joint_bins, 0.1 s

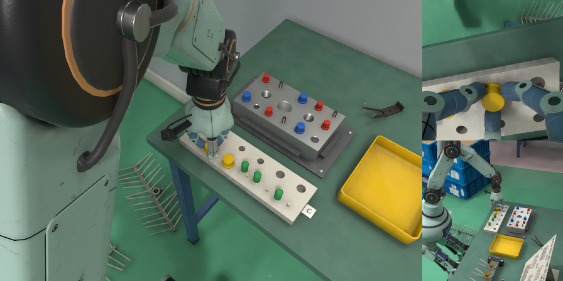R joints -21 12 116 -5 41 -24, 373 149 31, 0 1 -100, 66 75 0, 20, tips 0 -17 147, 15 9 147, -17 10 147. Torso joints 149. Base. Camera 95 -108 591, 42 39 -82, 65 -76 -2

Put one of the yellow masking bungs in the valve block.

128 126 127 128 131 128 6 128 132 126 123 125 125 133 125 125 128 128 128 128
